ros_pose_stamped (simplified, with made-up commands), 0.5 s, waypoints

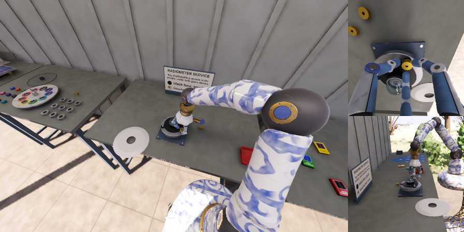R 435 250 94, 6 9 -99, -84 55 0, 30, tips 0 -23 147, 20 12 147, -20 11 147. Base. Head 17 48. Camera 15 174 672, 64 19 -74, 29 -96 0
pose: {position: {x: 0.4346, y: 0.2504, z: 0.0941}, orientation: {x: -0.476, y: 0.878, z: 0.028, w: 0.047}}
gripper: {position: 0.0302}
thumb: {thumb_x: 0.0000, thumb_y: -0.0231, thumb_z: 0.1467}
index: {index_x: 0.0199, index_y: 0.0119, index_z: 0.1468}
middle: {middle_x: -0.0200, middle_y: 0.0113, middle_z: 0.1468}
base: {forward: 0.0000, left: 0.0000, turn_left: 0.000}
head: {pan: 0.289, tilt: 0.839}

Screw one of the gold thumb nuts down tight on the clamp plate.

pose: {position: {x: 0.4339, y: 0.2501, z: 0.0880}, orientation: {x: -0.871, y: 0.488, z: -0.002, w: 0.054}}
gripper: {position: 0.0300}
thumb: {thumb_x: 0.0000, thumb_y: -0.0225, thumb_z: 0.1466}
index: {index_x: 0.0200, index_y: 0.0121, index_z: 0.1467}
middle: {middle_x: -0.0201, middle_y: 0.0111, middle_z: 0.1463}
head: {pan: 0.287, tilt: 0.839}
